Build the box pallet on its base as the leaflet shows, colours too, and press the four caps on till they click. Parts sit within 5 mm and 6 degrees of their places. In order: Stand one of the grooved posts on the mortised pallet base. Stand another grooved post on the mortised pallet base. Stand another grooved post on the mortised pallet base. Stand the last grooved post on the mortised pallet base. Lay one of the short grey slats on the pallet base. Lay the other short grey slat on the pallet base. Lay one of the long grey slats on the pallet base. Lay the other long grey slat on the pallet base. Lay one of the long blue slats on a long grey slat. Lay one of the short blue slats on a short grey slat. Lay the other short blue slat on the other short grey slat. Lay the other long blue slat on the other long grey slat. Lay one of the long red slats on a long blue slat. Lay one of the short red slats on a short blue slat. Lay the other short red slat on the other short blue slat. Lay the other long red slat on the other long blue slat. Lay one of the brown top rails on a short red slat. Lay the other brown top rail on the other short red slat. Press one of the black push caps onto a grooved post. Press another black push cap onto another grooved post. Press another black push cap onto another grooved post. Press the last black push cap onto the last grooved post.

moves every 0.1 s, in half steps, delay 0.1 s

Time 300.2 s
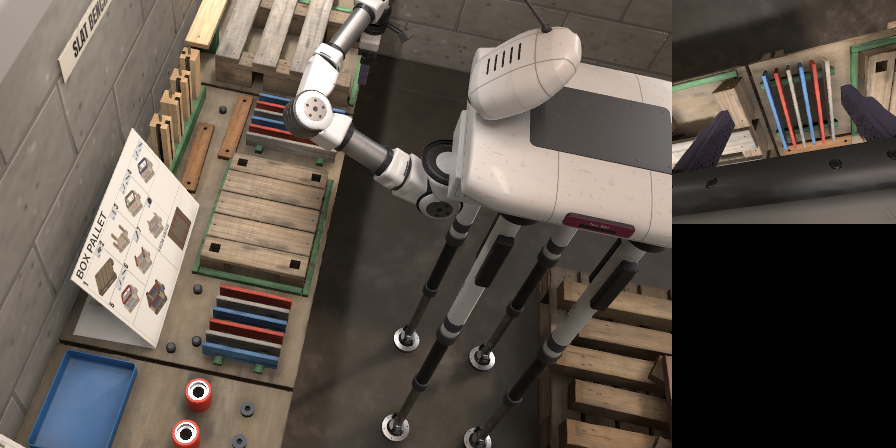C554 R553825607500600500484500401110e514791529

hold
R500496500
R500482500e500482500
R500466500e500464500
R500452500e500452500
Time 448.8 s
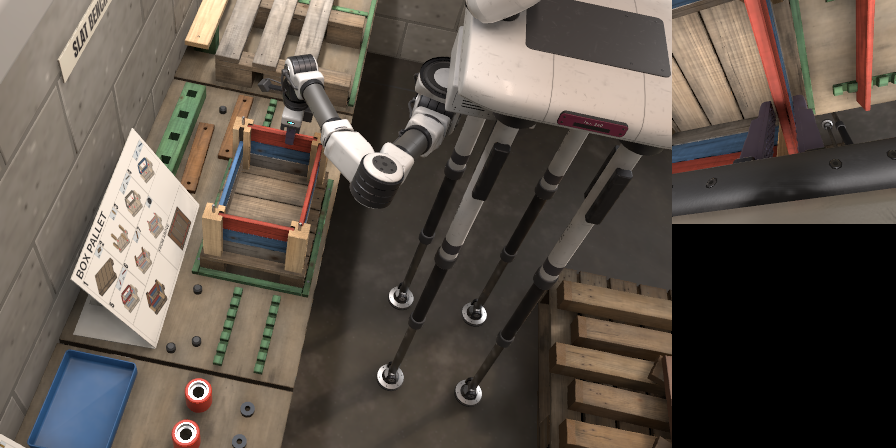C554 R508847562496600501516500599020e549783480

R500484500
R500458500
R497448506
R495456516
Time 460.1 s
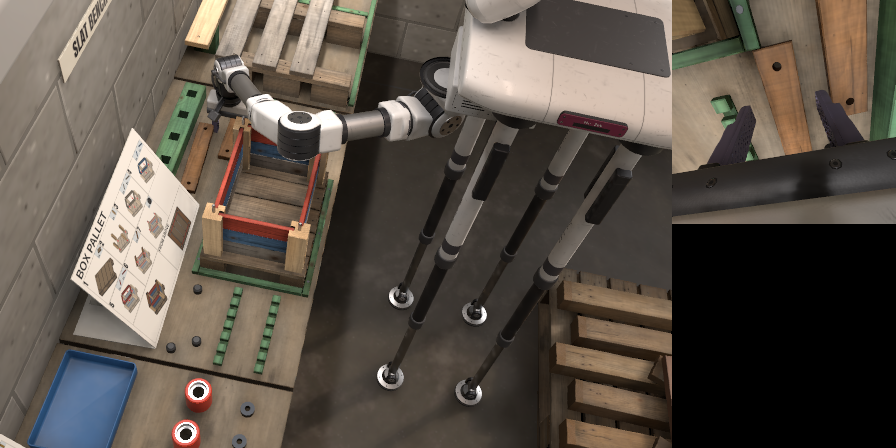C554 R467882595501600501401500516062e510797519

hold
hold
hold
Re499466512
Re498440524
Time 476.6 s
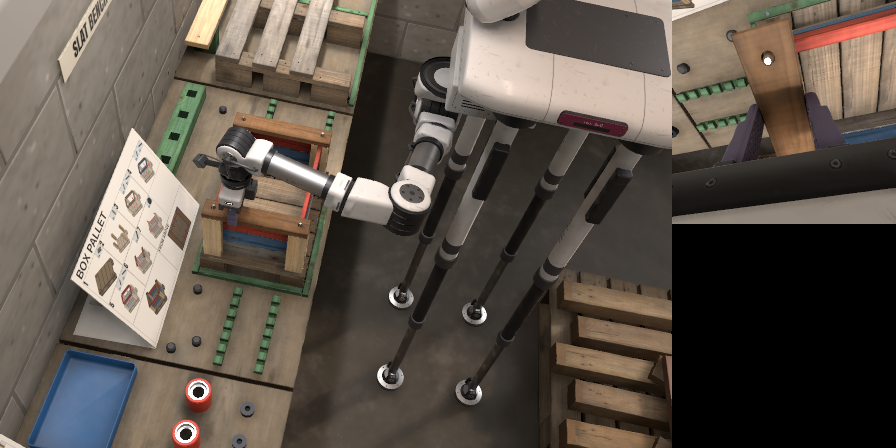C554 R478841496500600501517499599043e565792471

hold
hold
R500496500
R498474498
R491450493
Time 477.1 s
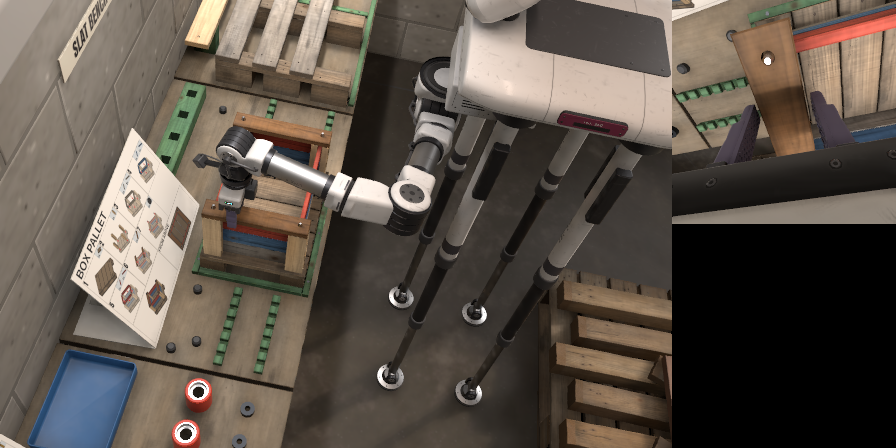C554 R478841496500600501517499599053e565792471

R470438479
R445444461
R429472444
R429508434
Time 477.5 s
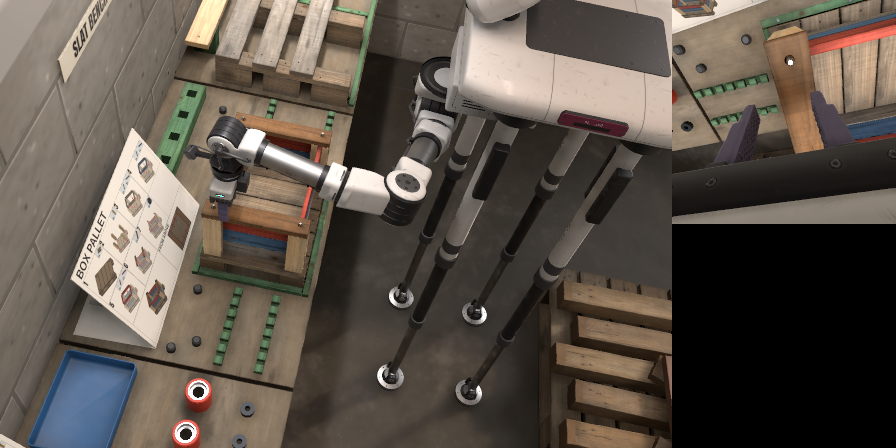C554 R472829492499600501517499599053e560787474

R451556436498498500500
R475592442
R496616451
R505624462
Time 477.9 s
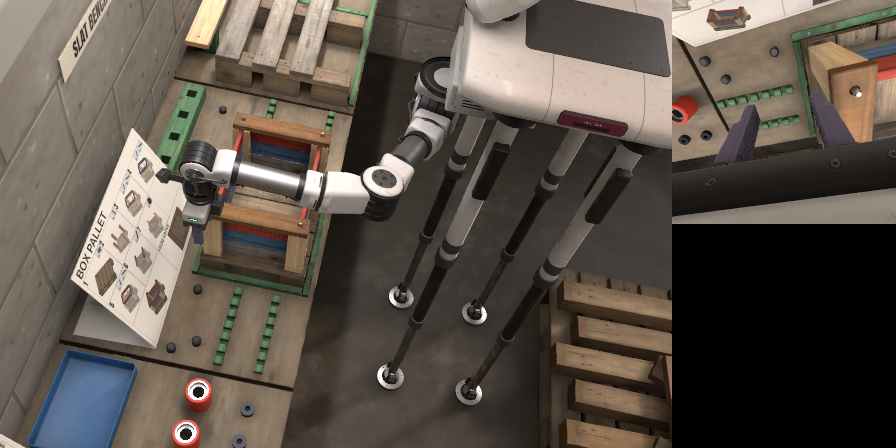C554 R461838479500600501516499599053e551791477

R504628478
R495626492
R486620505e483566507
R481608514e477560512
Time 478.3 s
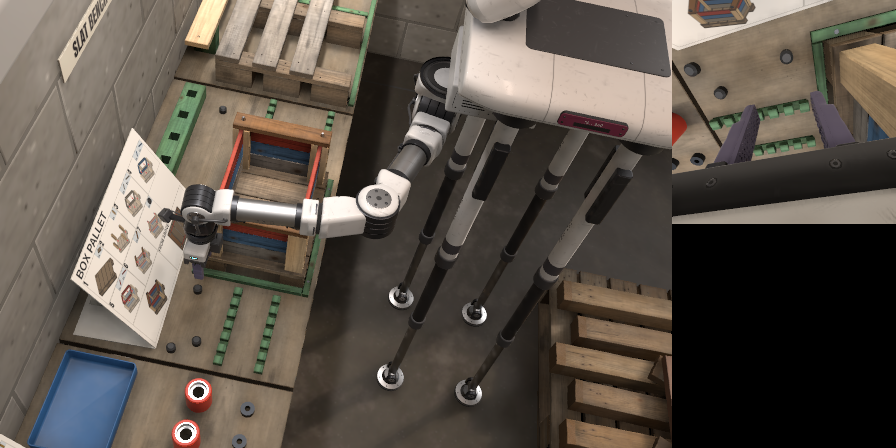C554 R461864473500600501516499599053e552804476

R480582518e483544513
R487552513e483530511
R493526507e494516505
hold
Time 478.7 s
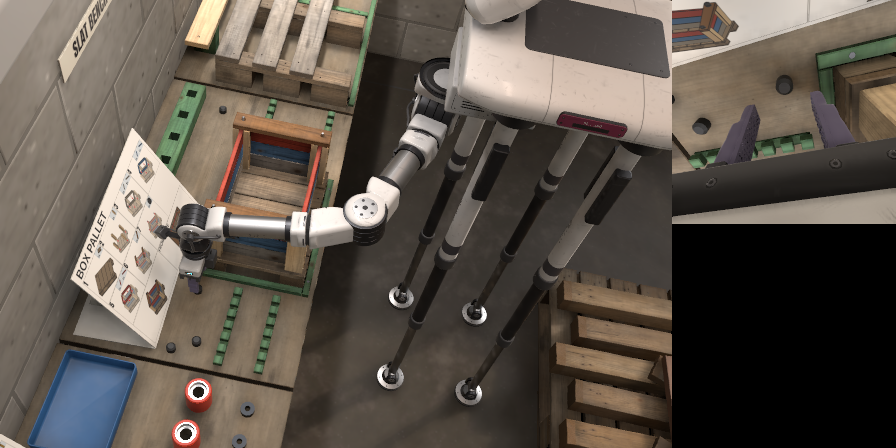C554 R457882476500600501516499599053e547814478

hold
hold
hold
R498526498500500500487
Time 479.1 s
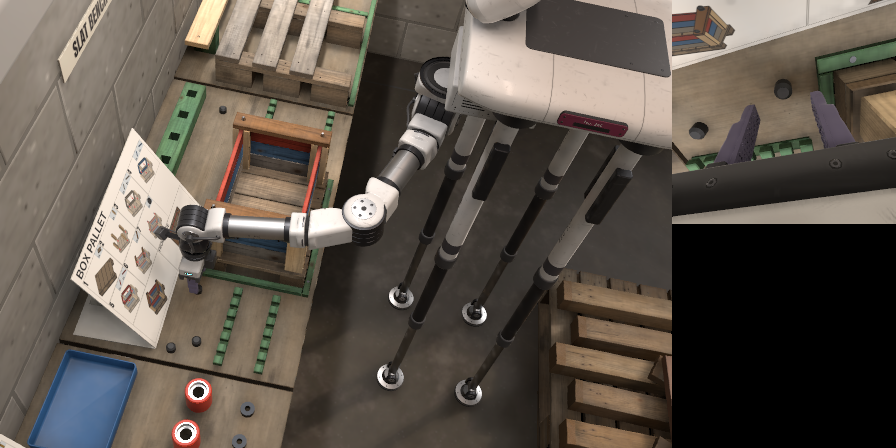C554 R457883477500600501516499599053e547815478

R498550498
R498558500
R500544500
R500526500
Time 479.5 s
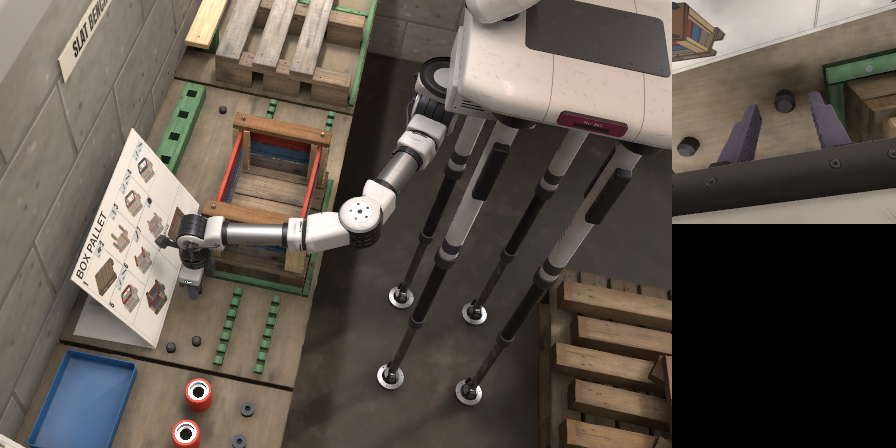C554 R457893476500600501516499599042e546819479

R500508500
hold
hold
hold
R500500500
hold
hold
R500500500500500500460
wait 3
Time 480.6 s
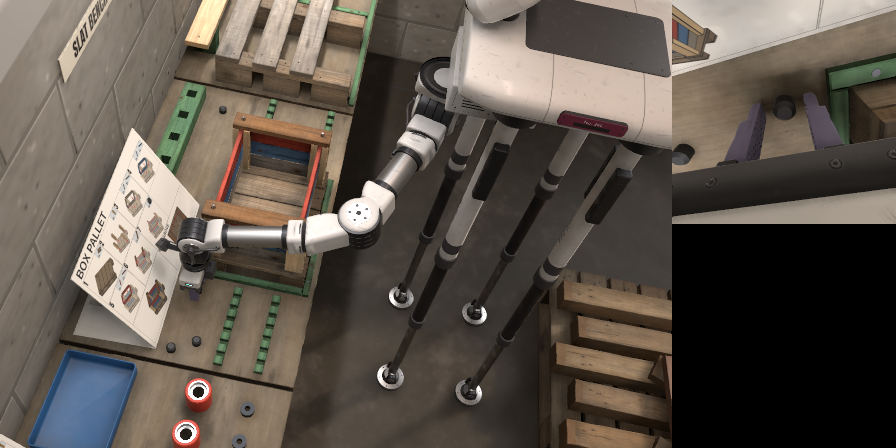C554 R457895476500600501516499599040e546820480

hold
hold
hold
hold
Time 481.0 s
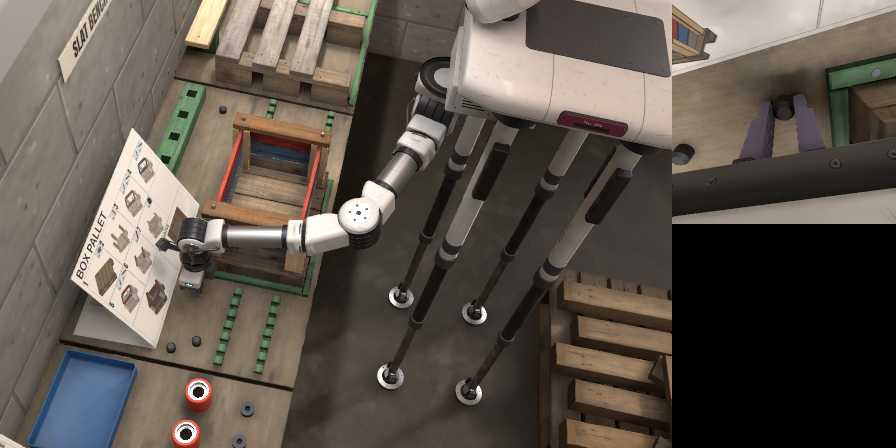C554 R457895476500600501516499599021e546820480

R500488500
R500464500
R500434500
R500410500
R500394500
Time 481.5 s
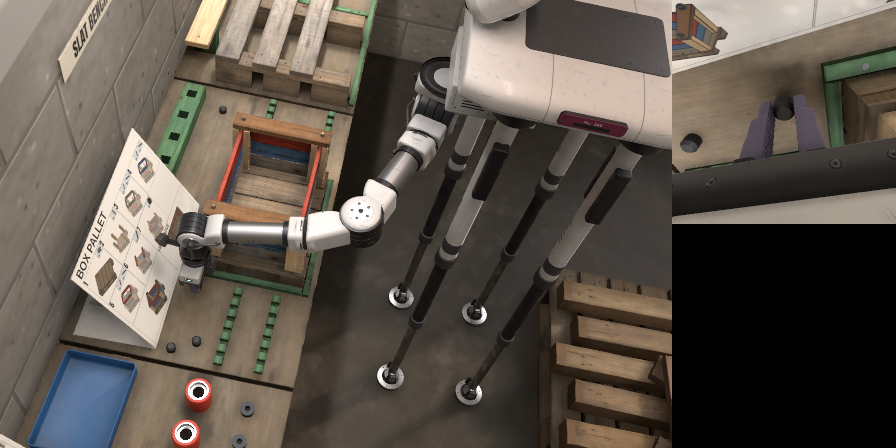C554 R457887476499600501516500599021e547817479

R500384500
R500382500
R500382502
R503382506
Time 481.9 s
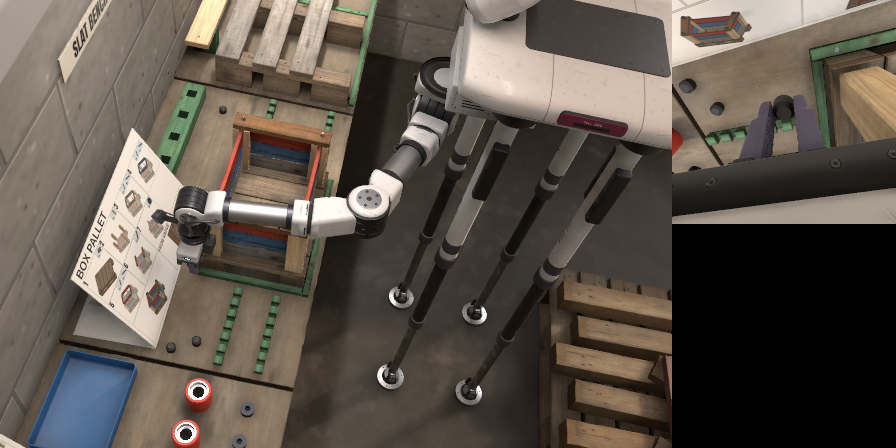C554 R457864476499600500516500599021e548804478

R507384511
R516394525
R530414547
R543438564
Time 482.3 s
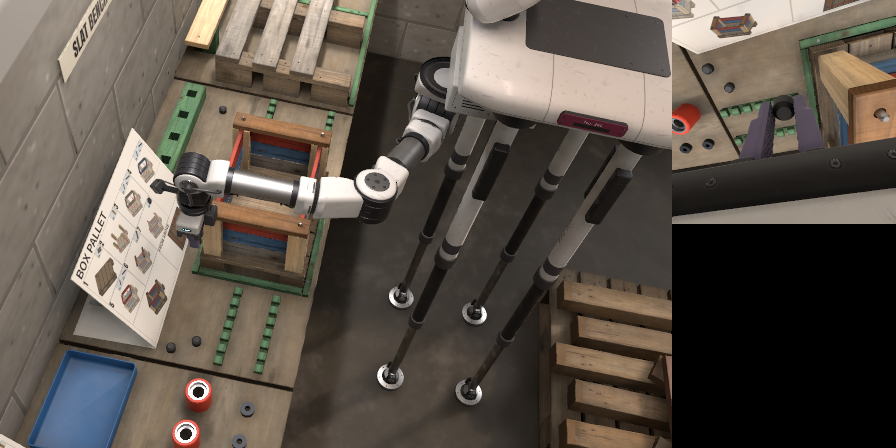C554 R459840479499600500516500599021e549792478

R550464573e537486485
R544482568
R534496553
R521500532
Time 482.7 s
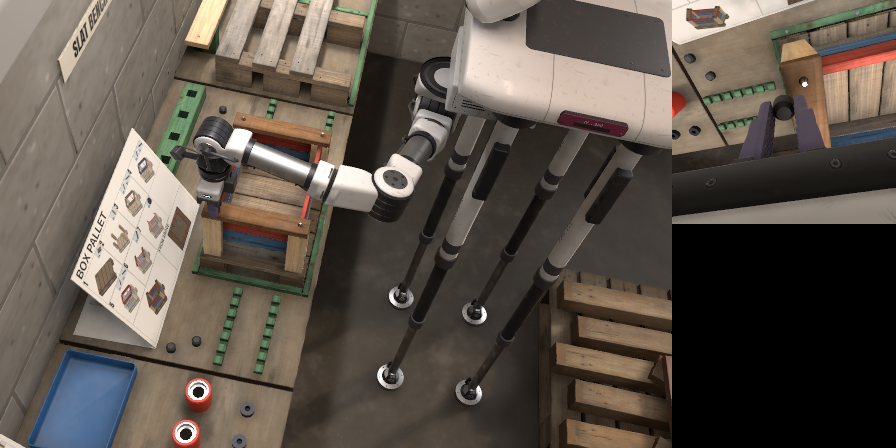C554 R468830493499600500516500599021e556788475

hold
R502500502
hold
hold
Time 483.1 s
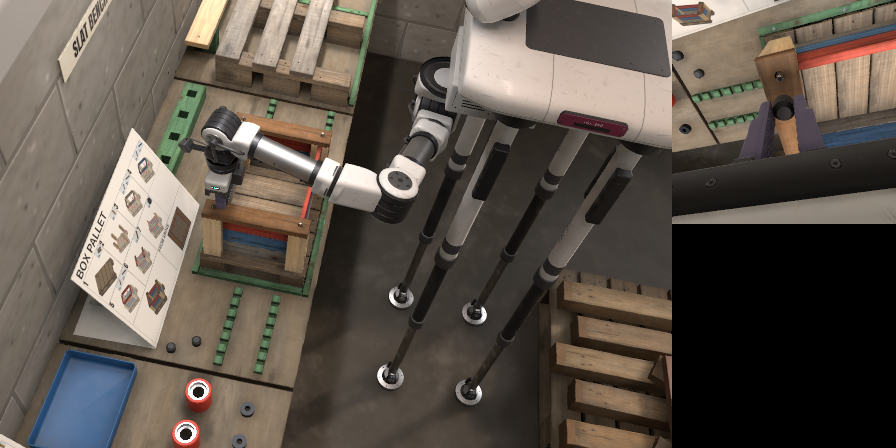C554 R471830497500600500516500599021e558787475

R484506503
R469512505
R469518505
R480520504
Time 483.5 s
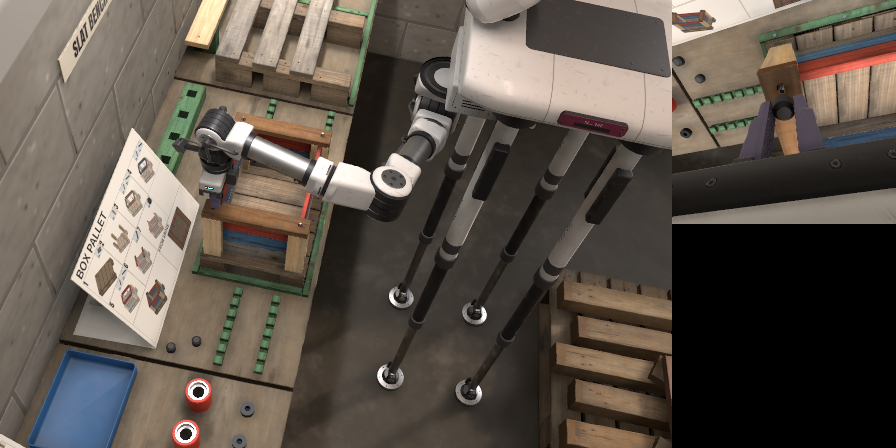C554 R467832498500600501516499599021e555788476

R492518503
R498516500
hold
R500504500
